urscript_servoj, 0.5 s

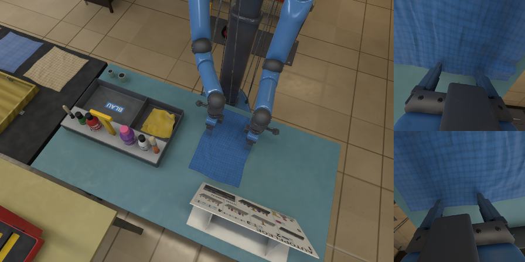R joints -33 20 77 0 -97 -56, 478 47 850, 0 0 -100, 100 -1 0, 82. L joints 4 7 94 0 -101 -95, 480 247 850, 0 0 -100, -100 1 0, 82. Torso joints 737. Base. Camera 1045 172 1911, -43 -16 -89, -38 92 2
servoj([-0.5839, 0.3452, 1.3437, -0.0029, -1.6888, -0.9731]) # right
rq_move(32) # right
servoj([0.0780, 0.1289, 1.6425, 0.0006, -1.7708, -1.6608]) # left
rq_move(33) # left
set_torso([0.737])
set_base([0.000, 0.000, 0.0000])

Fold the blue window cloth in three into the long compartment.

servoj([-0.5927, 0.3280, 1.3194, -0.0019, -1.6486, -0.9657]) # right
rq_move(59) # right
servoj([0.0805, 0.1053, 1.6210, 0.0004, -1.7277, -1.6634]) # left
rq_move(61) # left
set_base([0.000, 0.000, 0.0002])
